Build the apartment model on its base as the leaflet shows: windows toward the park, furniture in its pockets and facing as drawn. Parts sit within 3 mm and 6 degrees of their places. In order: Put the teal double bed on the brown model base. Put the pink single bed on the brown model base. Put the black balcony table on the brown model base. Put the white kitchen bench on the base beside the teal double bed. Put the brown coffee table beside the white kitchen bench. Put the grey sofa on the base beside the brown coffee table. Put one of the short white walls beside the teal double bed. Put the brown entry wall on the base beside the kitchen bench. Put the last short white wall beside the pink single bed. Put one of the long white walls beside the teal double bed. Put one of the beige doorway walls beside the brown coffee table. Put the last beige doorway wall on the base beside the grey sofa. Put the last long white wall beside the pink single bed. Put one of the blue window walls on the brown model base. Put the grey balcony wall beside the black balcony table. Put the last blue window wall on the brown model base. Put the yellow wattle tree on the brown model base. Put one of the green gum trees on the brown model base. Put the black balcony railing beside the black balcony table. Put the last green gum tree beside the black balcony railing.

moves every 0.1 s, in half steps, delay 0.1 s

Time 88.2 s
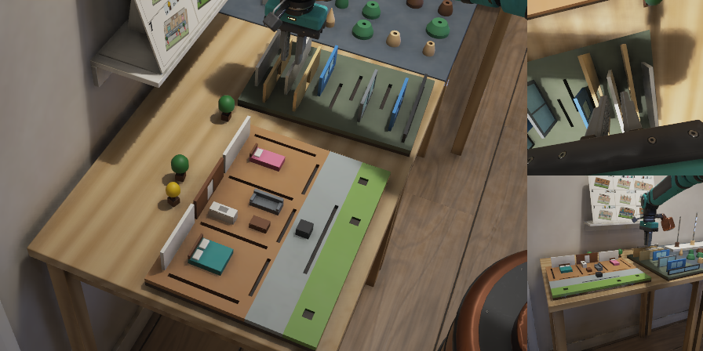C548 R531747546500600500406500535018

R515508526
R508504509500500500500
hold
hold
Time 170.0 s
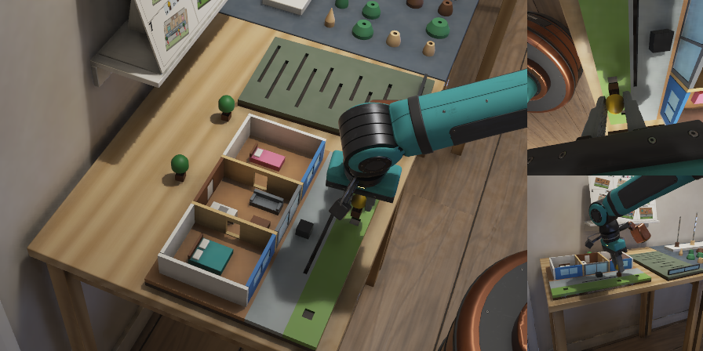C548 R558753456509596526404501529025

hold
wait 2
R500502500
R502508501
R502512501
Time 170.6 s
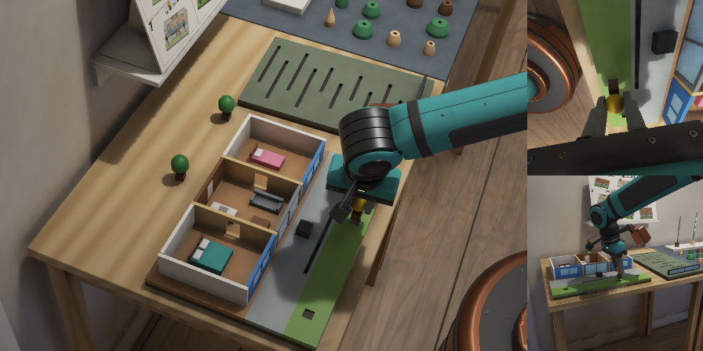C548 R558754456508596526404501529025

R503514500
R503516500
R501516498
hold
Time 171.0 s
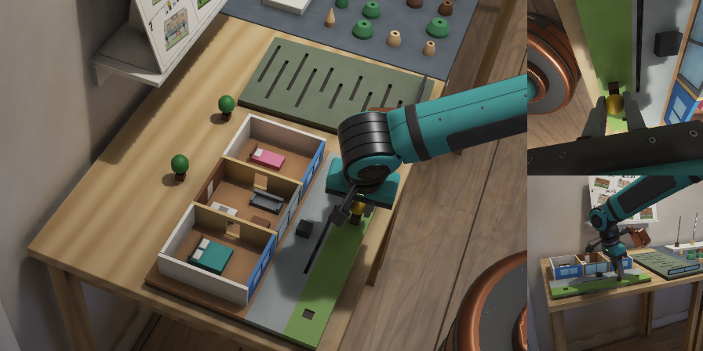C548 R558757456509596526404501529025

hold
hold
R502500501500498500514
hold
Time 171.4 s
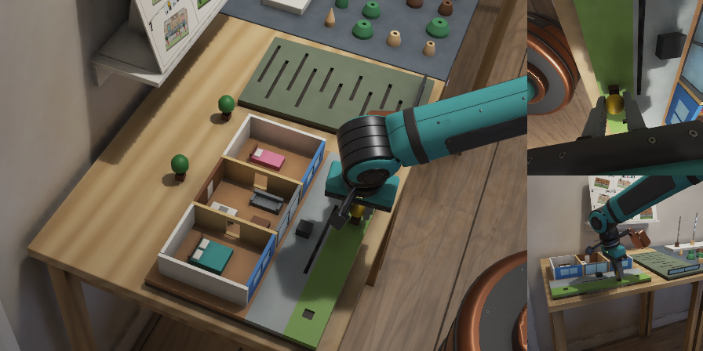C548 R558757456509596526404501529028

hold
hold
R501486498
R501468498
R498448506500502503500
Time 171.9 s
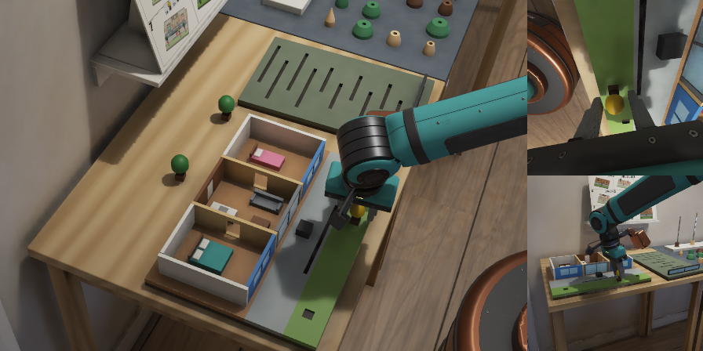C548 R558756456509596526404501528039

R491434516
R476438540502502504500
R457456569502504504500
R442474593502504507511
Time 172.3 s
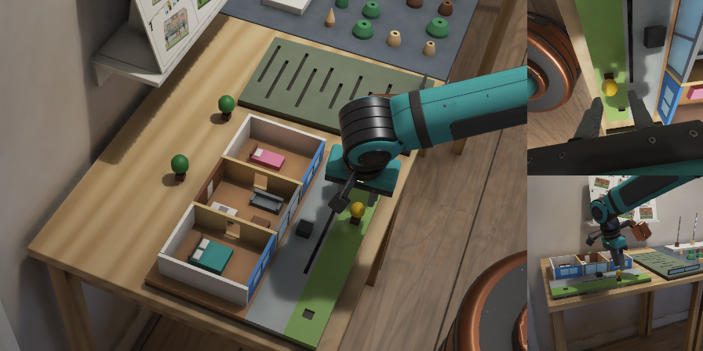C548 R555747460507596527404499529039

R435484607502506510500
R432488613504506511500
R431490615505506510500
R428492615507506511500
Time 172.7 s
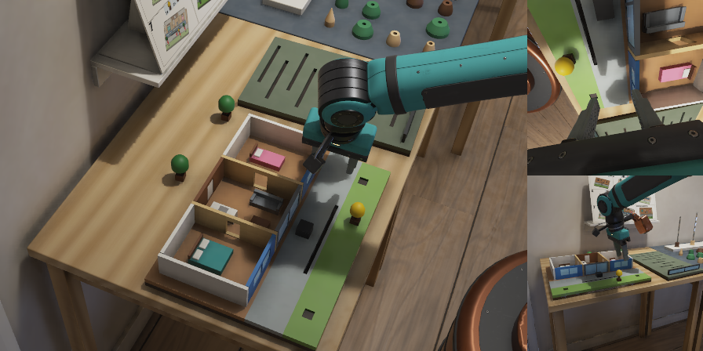C548 R544744477503596527406494532050

R427492614507506511500
R428494612507506511500
R425494610505506510500
R422496604505506510500
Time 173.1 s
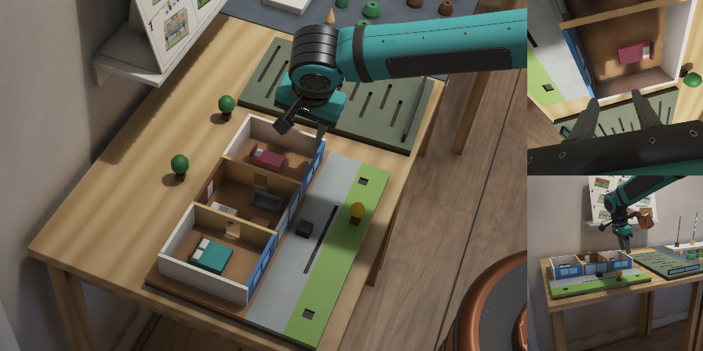C548 R531744496499596529407488535050

R421498596
R421500583505504507500
R418504572503502505500
R415508559
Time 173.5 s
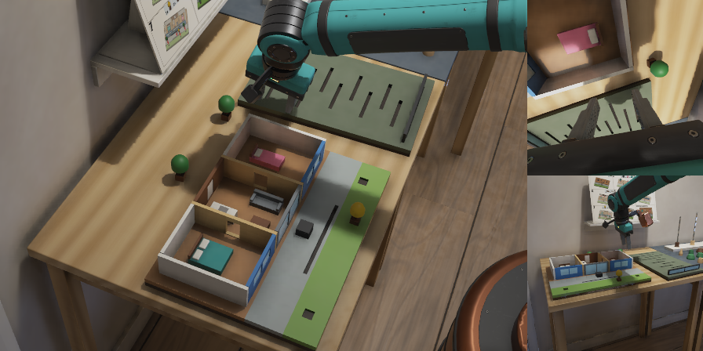C548 R518744512497595531409484538050

R410512550
R421516537
R440520525
R466516513
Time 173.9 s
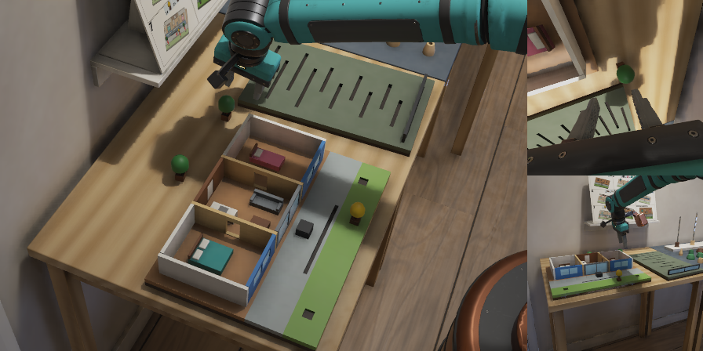C548 R503746521496595531409484538050

R485508505
hold
hold
hold
